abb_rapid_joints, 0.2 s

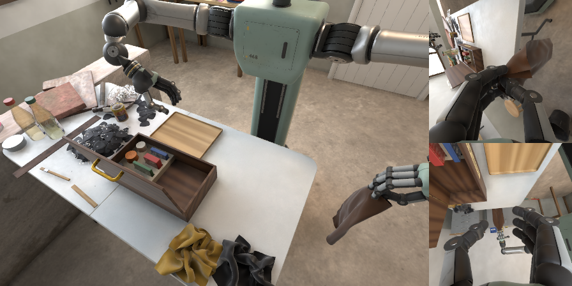R joints 115 71 -104 108 -60 48 -36, 479 -218 232, -6 74 -67, -100 -4 4, 44, tips 0 -31 145, 23 30 147, 0 30 146, -23 30 147. L joints 133 70 -136 74 -83 62 -1, 493 442 208, 6 -74 -67, 9 68 -73, 0, tips 0 8 145, 23 3 144, 0 -8 149, -23 2 144. Torso joints 586. Base. Camera 945 252 729, -57 -36 -74, -49 87 -4
T_ROB_R: MoveAbsJ [114.9,70.6,-104.3,108.1,-60.3,48.1,-36.0], vmax, fine, tool0;
T_ROB_R: g_MoveTo 43.6;
T_ROB_R: Set_thumb [0.0,-31.3,145.2];
T_ROB_R: Set_index [23.0,29.5,146.8];
T_ROB_R: Set_middle [0.0,30.0,146.5];
T_ROB_R: Set_ring [-23.0,29.6,146.6];
T_ROB_L: MoveAbsJ [132.6,69.8,-136.0,73.7,-83.2,62.0,-1.3], vmax, fine, tool0;
T_ROB_L: g_MoveTo 0.0;
T_ROB_L: Set_thumb [0.0,8.3,145.0];
T_ROB_L: Set_index [23.0,3.1,144.3];
T_ROB_L: Set_middle [0.0,-7.8,149.5];
T_ROB_L: Set_ring [-23.0,2.2,144.2];
Set_torso [585.5];
Set_base [0.0,0.0,0.0];

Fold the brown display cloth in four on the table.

T_ROB_R: g_MoveTo 44.2;
T_ROB_R: Set_thumb [0.0,-32.0,145.0];
T_ROB_R: Set_index [23.0,29.4,146.3];
T_ROB_R: Set_middle [0.0,30.4,146.4];
T_ROB_R: Set_ring [-23.0,29.4,146.5];
T_ROB_L: MoveAbsJ [136.8,70.3,-134.9,76.7,-85.1,59.9,2.5], vmax, fine, tool0;
T_ROB_L: Set_thumb [0.0,-3.2,139.7];
T_ROB_L: Set_index [23.0,2.9,144.5];
T_ROB_L: Set_middle [0.0,4.7,144.3];
T_ROB_L: Set_ring [-23.0,2.5,144.0];
